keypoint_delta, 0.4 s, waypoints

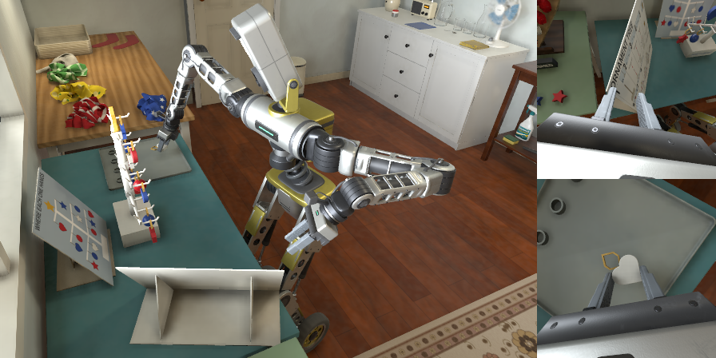R -474 970 1615, -40 91 13, 33 2 94, 45. L 75 709 722, -69 72 -8, -6 5 100, 36. Base. Camera 1026, 1 58 82, 100 -2 0

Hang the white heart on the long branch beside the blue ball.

R559490372441452490431470479 B500500500
